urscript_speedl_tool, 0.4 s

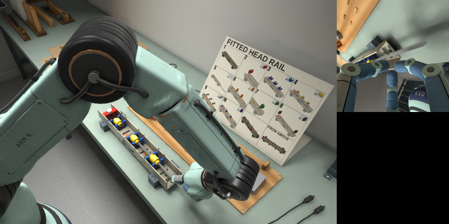R 32 668 435, -38 80 47, -56 21 -81, 9, tips 0 -15 143, 11 6 142, -9 4 142. Base. Camera 752, -1 67 74, 100 2 0

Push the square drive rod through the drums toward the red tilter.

speedl(in_tool([0.118, 0.042, -0.042, 0.23, -0.49, -0.36]), a=5)
rq_move(206)
set_thumb([0.000, 0.000, 0.000])
set_index([0.000, 0.000, 0.000])
set_middle([0.000, 0.000, 0.000])
set_base([0.000, 0.000, 0.000])
